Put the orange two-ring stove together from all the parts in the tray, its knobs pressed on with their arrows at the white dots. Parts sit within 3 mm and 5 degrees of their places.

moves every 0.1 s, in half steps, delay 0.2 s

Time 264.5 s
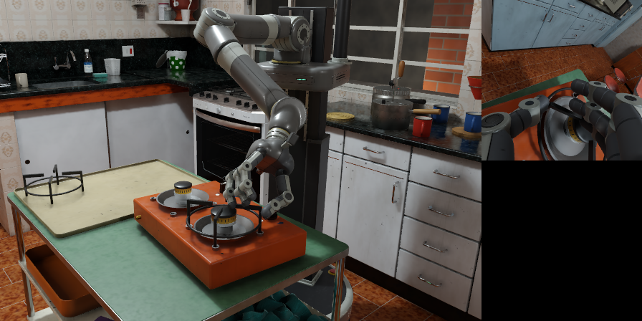C518 R509599480470554421413450499029t500469675i530522675m500521675r470540679e479512603

Rt500499500i500501500m500501500r500501500
Rt500498500i500502500m500502500r500502500
Rt500497500i500504500m500504500r500503500
Rt500496500i500505500m500505500r500504500
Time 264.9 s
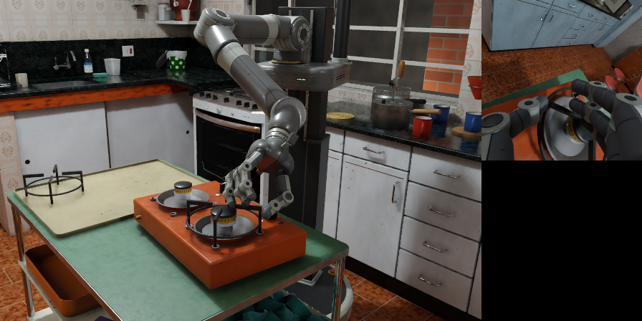C518 R509599480470553421414450499032t500467675i530523675m500522675r470543679e479512603

Rt500486500i500518502m500518502r500511499
Rt500486500i500520502m500520502r500511499
Rm500517502r500505499
Rt500494501i500509501m500509501r500498500
Rm500504501r500494500
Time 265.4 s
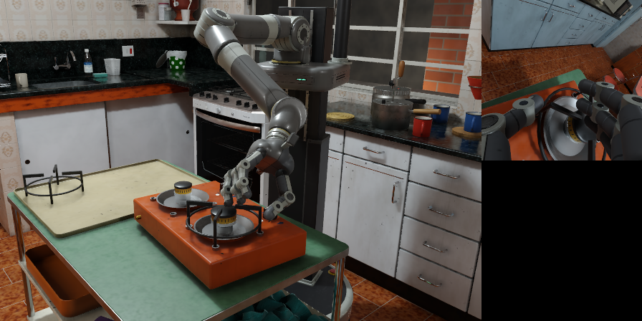C518 R509599480470553421414449499060t500456675i530540677m500539677r470552678e479512603

Rr500494500
R500496500i500501500
R498478501m500501500
R496456502e493470509
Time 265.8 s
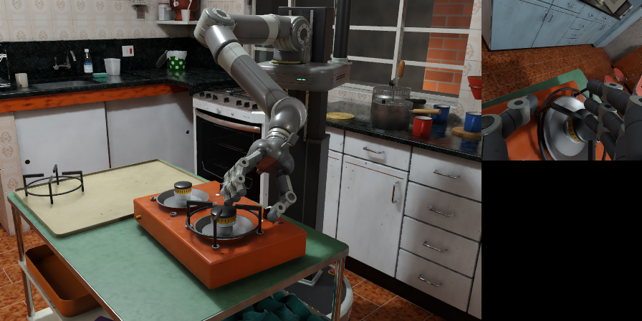C518 R509599480470553421414449499070t500452676i530545678m500545678r470548678e479512603

R488430507500502500500e488452518
R472416516502506499500e480440530
R447428530499510498500
R426456541499516498500
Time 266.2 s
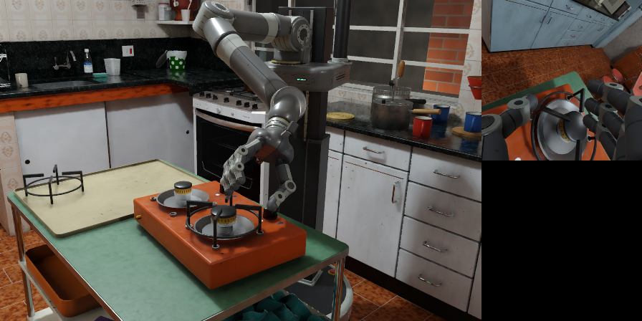C518 R507588481469553421414449500071t500451676i530546678m500546678r470546678e477502607

R413486546500518500500
R410506550500520500500e465492542
R408514550500520500500e465506540
R408514550500520500500e468504539
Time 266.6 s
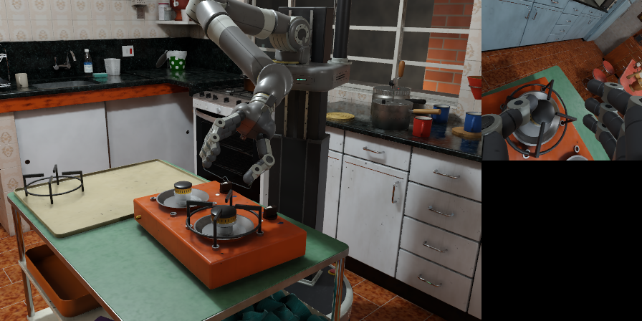C518 R490580491461554425414450510071t500451676i530546678m500546678r470546678e470496616

R408516550500520500500e472502537
R413518551499520498500e474504537
R410516550500520500500e476504536
R408516550500520500500e478504535
